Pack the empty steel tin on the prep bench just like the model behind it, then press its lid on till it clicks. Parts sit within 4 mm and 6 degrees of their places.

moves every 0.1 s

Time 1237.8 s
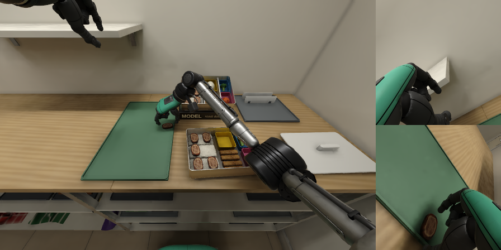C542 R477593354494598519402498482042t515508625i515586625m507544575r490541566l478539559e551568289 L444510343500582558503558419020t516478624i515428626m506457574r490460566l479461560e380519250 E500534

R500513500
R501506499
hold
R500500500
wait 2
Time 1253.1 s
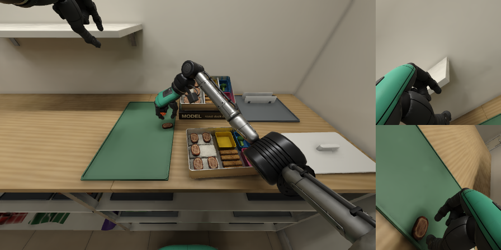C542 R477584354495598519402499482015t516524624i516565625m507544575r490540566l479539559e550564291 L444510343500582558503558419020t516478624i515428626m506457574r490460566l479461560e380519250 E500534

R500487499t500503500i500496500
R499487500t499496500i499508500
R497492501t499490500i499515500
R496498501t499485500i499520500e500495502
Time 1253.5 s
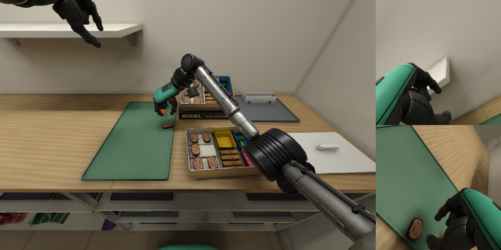C542 R477580354495598519402499482020t515522624i515570625m507544575r490540566l479539559e549562292 L444510343500582558503558419020t516478624i515428626m506457574r490460566l479461560e380519250 E500534

Rt500486500i500515500e502497502
hold
hold
hold
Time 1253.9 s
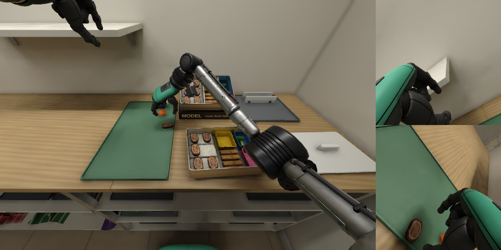C542 R476580354495598519402499482041t515509624i515585625m507544575r490540566l479539559e550561292 L444510342500582558503558419020t516478624i515428626m506457574r490460566l479461560e380518250 E500534

R502506499
R504513499500500501500
R504520499
R502522499
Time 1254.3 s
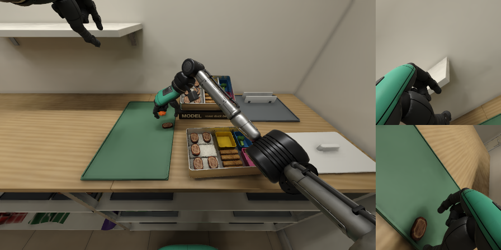C542 R477584354495598519402498482041t515508624i515585625m507544575r490540566l479539559e551564291 L444510342500582558503558419020t516478624i515428626m506457574r490460566l479461560e380518250 E500534

R500524500
R500523500
R500519500
R500513499
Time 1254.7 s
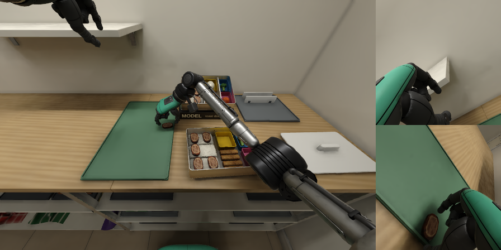C542 R477594354495598519402498482041t515508624i515585625m507544575r490540566l479539559e551568289 L444510342500582558503558419020t516478624i515428626m506457574r490460566l479461560e380518250 E500534

R500506500
R500502500
hold
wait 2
Rt500505500i500497500
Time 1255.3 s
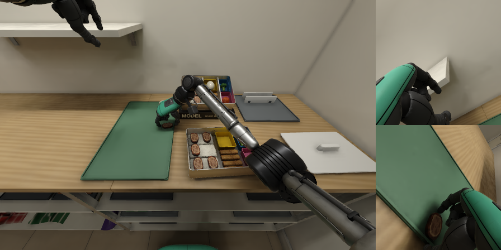C542 R477595354494598519402498482041t515508624i515585625m507544575r490540566l479539559e551569289 L444510342500582558503558419020t516478624i515428626m506457574r490460566l479461560e380518250 E500534

Rt500507500i500495500
hold
R501501500t500505500i500495500
Ri500495500
Rt500498500
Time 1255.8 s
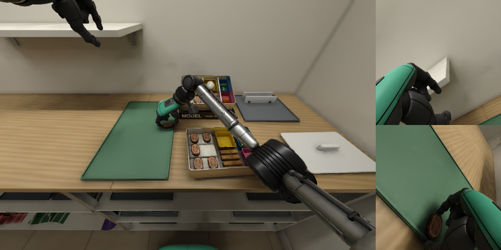C542 R477595354494598519402498482032t515515624i515581625m507544575r490540566l479539559e552569289 L444510342500582558503558419020t516478624i515428626m506457574r490460566l479461560e380518250 E500534

R500501500i500495500
Rt501502500i501498500m500500499
Ri501498500m500500498r500500499l500500499
Rr500500498
Rt500502500m500500498l500500498
Ri500497500r500500498
hold
R500500500
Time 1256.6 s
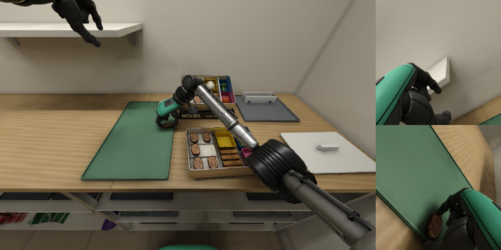C542 R477595354494598519402498482032t515515624i515580626m507544572r490540564l478539557e552569289 L444510342500582558503558419020t516478624i515428626m506457574r490460566l479461560e380519250 E500534

R500495500
R500488500t500502500
R500478500m500500499
R500472500501500499500t500502500i501497500
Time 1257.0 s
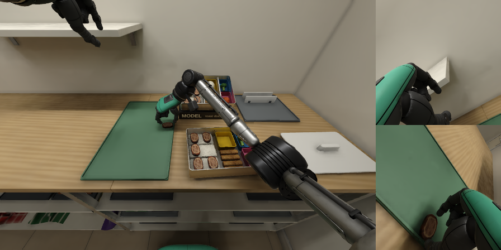C542 R477589354495598519402498482029t515516624i515577626m507544571r490540563l478539557e551567289 L444510342500582558503558419020t516478624i515428626m506457574r490460566l479461560e380518250 E500534

R500475499t500502500
R500487499t500499500i500499500m499500503r500500503l501500502
Rt500504500i500495500
Ri500495500m500500503r500500502
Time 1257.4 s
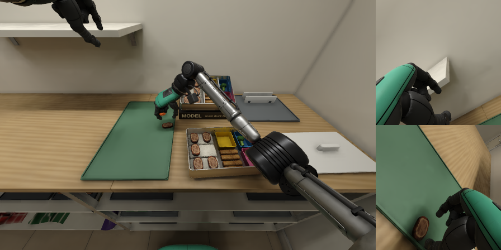C542 R477585354495598520402499482025t515518624i515574626m506544574r490540566l479539559e551564291 L444510342500582558503558419020t516478624i515428626m506457574r490460566l479461560e380518250 E500534

Ri500494500l500500501
Rt500504500i500494500
Rt500504500i500494500
Ri500494500
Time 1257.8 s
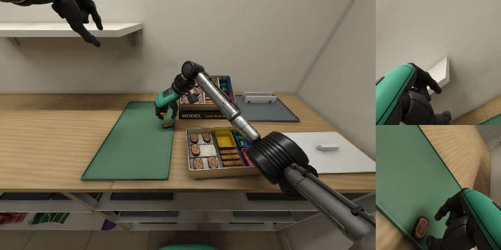C542 R477585354495598520402499482017t515523624i516567626m507544574r490540566l479539560e551564291 L444510342500582558503558419020t516478624i515428626m506457574r490460566l479461560e380518250 E500534

R500499500t500504500i500494500
R500496500t500504500i500494500
R500493500t499504500i500494500
R500489499t500504500i501494500
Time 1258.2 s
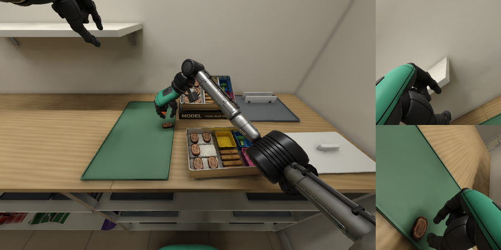C542 R477583354495598520402499482009t515528624i516560626m507544574r490540566l479539560e551564291 L444510342500582558503558419020t516478624i515428626m506457574r490460566l479461560e380518250 E500534

R500486499t500501500i500500499
R498489500t500495500i499512499
R496496502t500489500i499519500
Rt500484500i499521500
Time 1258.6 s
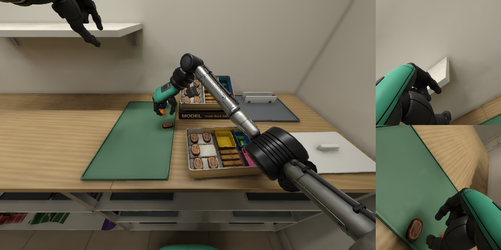C542 R476580355495598520402499482021t515522624i515572625m507544574r490540566l479539560e550561292 L444510342500582558503558419020t516478624i515428626m506457574r490460566l479461560e380518250 E500534

Rt500484500i500517500
hold
hold
hold
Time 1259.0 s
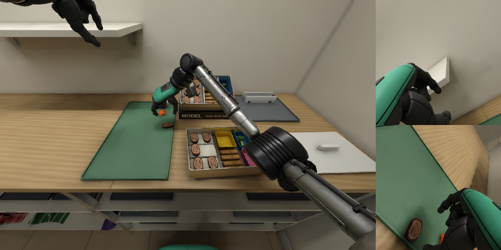C542 R476580355495598520402499482041t515508624i515585625m506544574r490540566l479539560e550561292 L444510342500582558503558419020t516478624i515428626m506457574r490460566l479461560e380518250 E500534

hold
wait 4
R502505499499500501500
R504512499
R503519499
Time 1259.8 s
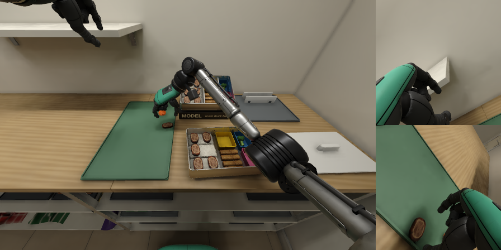C542 R477583354495598519402498482041t515508624i515585625m506544574r490540566l479539560e550563291 L444510342500582558503558419020t516478624i515428626m506457574r490460566l479461560e380518250 E500534

R501523499
R500525499
R500524499
R500518500
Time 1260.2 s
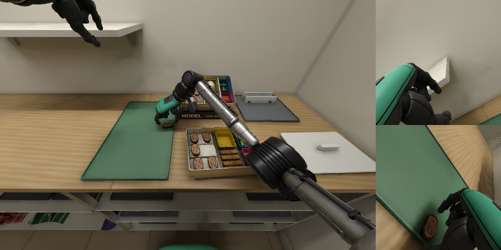C542 R477593354495598519402498482041t515508624i515585625m506544574r490540566l479539560e551567289 L444510342500582558503558419020t516478624i515428626m506457574r490460566l479461560e380518250 E500534

R500513500
hold
hold
R500500500
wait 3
R500501500t500504500i500497500
Rt500506500i500494500
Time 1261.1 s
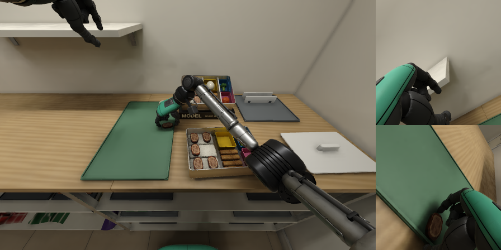C542 R477595354494598519402498482041t515509624i515585625m506544574r490540566l479539560e551569289 L444510342500582558503558419020t516478624i515428626m506457574r490460566l479461560e380518250 E500534

Rt500506500
Rt500504500
Rt500499500i500495500
Rt500498500i500495500
hold
Ri500495500
Ri501495500
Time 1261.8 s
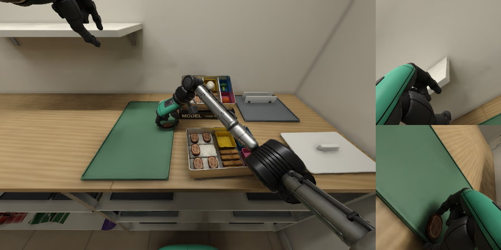C542 R477595354494598519402497482036t515511624i514580625m506544574r490540566l479539560e551569289 L444510342500582558503558419020t516478624i515428626m506457574r490460566l479461560e380519250 E500534

Ri501495500
Ri501495500
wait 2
Ri500495500
hold
Ri500495500
Ri501494500
hold
Rt500501500i501498500
Rt500503500i501497500m500500499r500500499l500500499
Rm500500498r500500498l500500498
hold
Ri501496499m500500498
hold
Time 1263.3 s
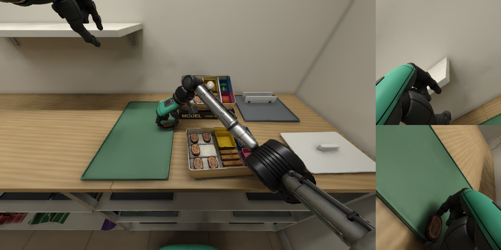C542 R477595354494598519402497482033t515513624i515578626m507544572r490540564l478539558e551569289 L444510342500582558503558419020t516478624i515428626m506457574r490460566l479461560e380518250 E500534

Rr500501499
hold
hold
R501495500
R501488500
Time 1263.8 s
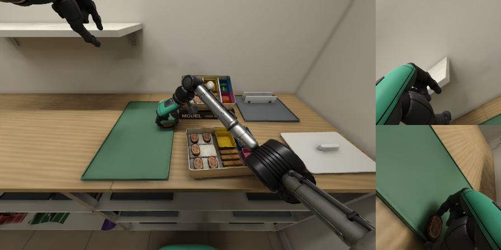C542 R477595354494598519402498482033t515513624i515578625m507544572r490541563l478539558e551569289 L444510342500582558503558419020t516478624i515428626m506457574r490460566l479461560e380518250 E500534

R501478500500500499500i500496500
R500472500t500501500
R500475500
R500487499t500502500i500498500
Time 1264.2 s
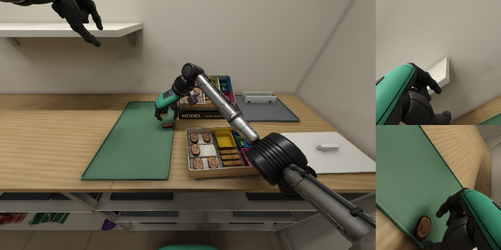C542 R477586354495598519402499482030t515514624i515574625m507544572r490541563l478539558e551564291 L444510342500582558503558419020t516478624i515428626m506457574r490460566l479461560e380518250 E500534

Rt500501500i500501500m500500503r500499503l500500502
Rt500505500i500496500
Rt500505500
Rt500505500
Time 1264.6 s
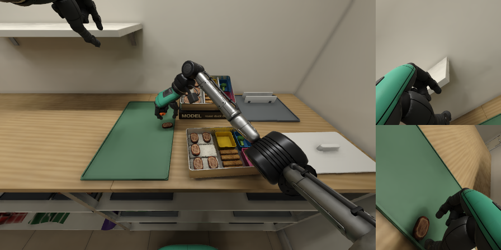C542 R477585354495598519402499482024t515518624i515571625m507544574r490540566l478539560e551564291 L444510342500582558503558419020t516478624i515428626m506457574r490460566l479461560e380518250 E500534

Rt500505500i500496500l501500500
Rt500505500i500496500
Rt500505500
R500497500t500505500i500496500
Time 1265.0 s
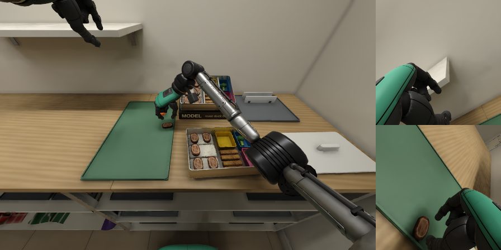C542 R477585354495598519402499482017t515524625i515567625m507544574r490540566l479539560e551564291 L444510342500582558503558419020t516478624i515428626m506457574r490460566l479461560e380518250 E500534

R500493500t500505500i500496500
R500489500t500505500i500496500
R500487499t500502500i500498500
R498489500t500493500i500509500
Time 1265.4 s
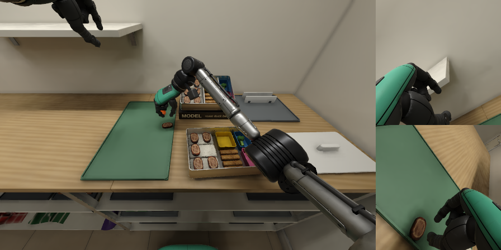C542 R477581354495598519402499482010t516529625i515563625m507544575r490540566l479539560e550562291 L444510342500582558503558419020t516478624i515428626m506457574r490460566l479461560e380518250 E500534

R496494501501499500500t500486500i500515500
R496498501t500482500i500519500
Rt500486500i500514500
hold
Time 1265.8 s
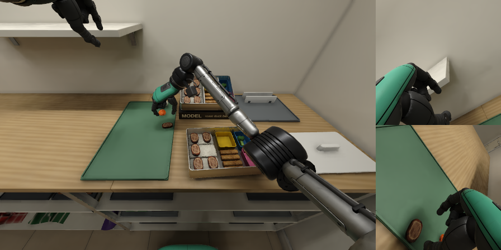C542 R476580354495598520402499481036t515512625i515582625m507544575r490540566l479539560e549561292 L444510342500582558503558419020t516478624i515428626m506457574r490460566l479461560e380518250 E500534

R500500500
hold
hold
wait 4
R503506500
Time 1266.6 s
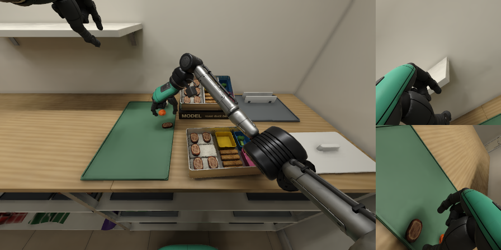C542 R476580355495598520402499481041t515509625i515585625m507544575r490540566l479539560e549561292 L444510342500582558503558419020t516478624i515428626m506457574r490460566l479461560e380518250 E500534

R505512500499499501500
R504519500
R502523500
R501526500
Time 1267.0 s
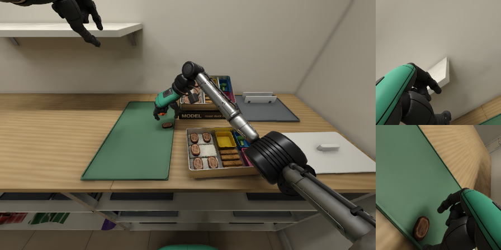C542 R477587355494598519402498481041t515509625i515585625m507544575r490540566l479539560e550565290 L444510342500582558503558419020t516478624i515428626m506457574r490460566l479461560e380518250 E500534

R500525499
R500519499
R500513499
R500506500
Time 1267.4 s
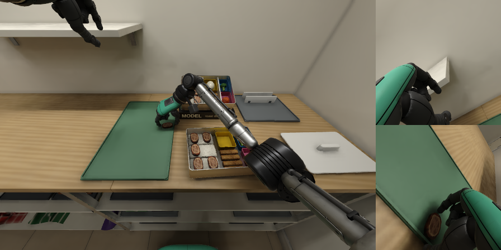C542 R477595354494598519402498481041t515509625i515585625m507544575r490540566l479539560e551568289 L444510342500582558503558419020t516478624i515428626m506457574r490460566l479461560e380518250 E500534

hold
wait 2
Rt500502500i500497500
Rt500505500i500495500
hold
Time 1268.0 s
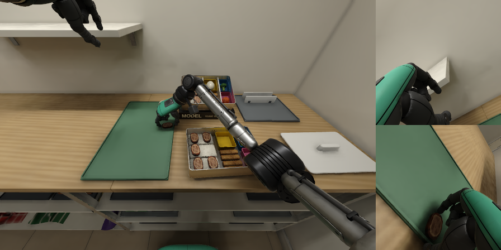C542 R477595354494598519402498481037t515511625i515583625m507544575r490540566l479539560e551568289 L444510342500582558503558419020t516478624i515428626m506457574r490460566l479461560e380518250 E500534

Ri500495500
Rt500503500i500495500
Ri500495500
Rt500498500i500495500
Ri500495500
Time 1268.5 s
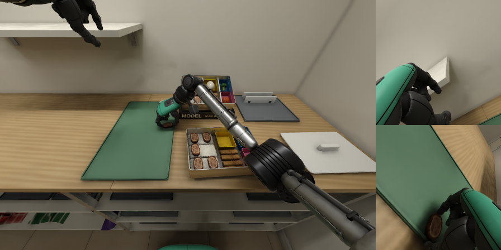C542 R477595354494598519402498481035t515512625i515580625m507544575r490540566l479539560e551568289 L444510342500582558503558419020t516478624i515428626m506457574r490460566l479461560e380518250 E500534

Ri500495500
Ri500495500
Ri501499500
Rt500502500i501498500m500500499r500500499l500500499
Rt500503500m500500498r500501498
Rm500500497l500500498
Ri500497500r500500498
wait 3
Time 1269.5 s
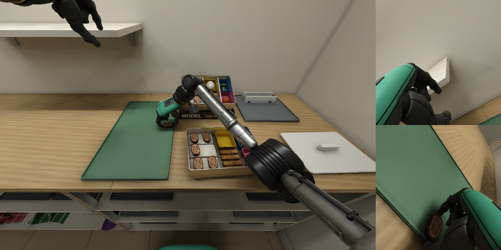C542 R477595355494598519402498481033t515513625i514579626m507544572r490540564l479539558e551568289 L444510342500582558503558419020t516478624i515428626m506457574r490460566l479461560e380518250 E500534

R500494500
R500487500500500499500
R500478500i501497500
R500472500500500499500t500502500i501497500
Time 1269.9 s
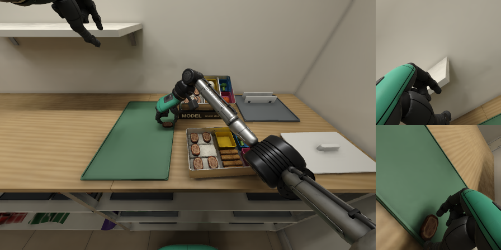C542 R477589354495598519402498481031t515514625i515576626m507544572r490540564l479539558e550566290 L444510342500582558503558419020t516478624i515428626m506457574r490460566l479461560e380518250 E500534

R500476500i500497500
R499487500t500502500
Rt500503500i500497500m500500503r500500503l500500502
Rt500505500i500494500
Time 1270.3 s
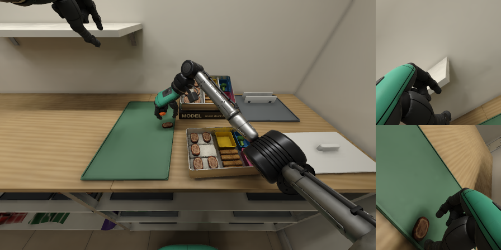C542 R477585354495598519402499481027t515517625i515573626m507544573r490540565l479539558e550563291 L444510342500582558503558419020t516478624i515428626m506457574r490460566l479461560e380518250 E500534

Rt500505500
Rt500505500i500494500
Rt500505500i500494500
Rt499505500i500494500
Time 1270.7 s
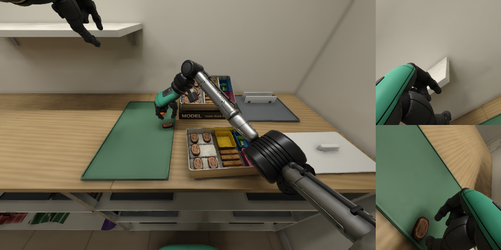C542 R477585355495598519402499481017t516523625i515566626m507544574r490540566l479539559e550563291 L444510342500582558503558419020t516478624i515428626m506457574r490460566l479461560e380518250 E500534

Rt499505500i500494500
R500499500t500506500i501494500
R500495500t500506500i501494500
R500491499t500506500i501494500
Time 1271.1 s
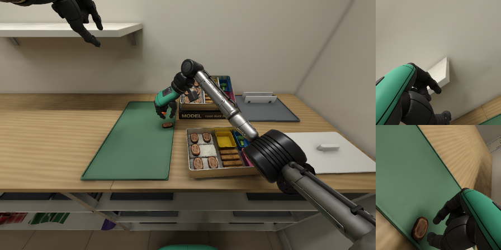C542 R477584355495598519402499481007t515529625i516558626m507544574r490540566l479539559e549563291 L444510342500582558503558419020t516478624i515428626m506457574r490460566l479461560e380518250 E500534

R500488499t500506500i500494500
R500487500t500500499i499505500
R498491501500501500500t500492499i499513499
R497496501501502500500t500486500i499519500
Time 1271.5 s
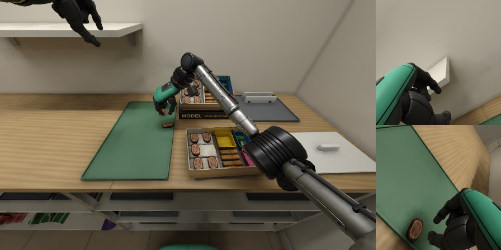C542 R477580355495598519402499481011t515528624i515564625m507544575r490540566l479539559e549561292 L444510342500582558503558419020t516478624i515428626m506457574r490460566l479461560e380518250 E500534

R497500500t500483500i499520500
Rt500483500i500518500
hold
Rt500493500
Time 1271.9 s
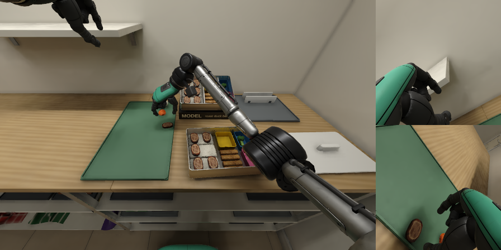C542 R476580355496598520402499482039t515510624i515584626m507544575r490540566l479539559e549561292 L444510342500582558503558419020t516478624i515428626m506457574r490460566l479461560e380518250 E500534

hold
hold
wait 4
R503505500500500501500
R505512500
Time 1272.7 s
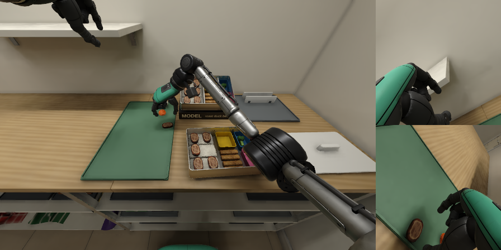C542 R477581355495598520402498482041t515508624i515585625m507544575r490540566l479539559e549562292 L444510342500582558503558419020t516478624i515428626m506457574r490460566l479461560e380518250 E500534

R504520500499500501500
R502524499
R500525499
R500524500
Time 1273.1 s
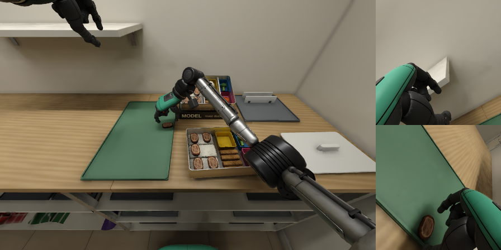C542 R477591355494598519402498482041t515508624i515585625m507544575r490540566l479539559e550566290 L444510342500582558503558419020t516478624i515428626m506457574r490460566l479461560e380518250 E500534

R500519500
R500513500
R500506500
hold
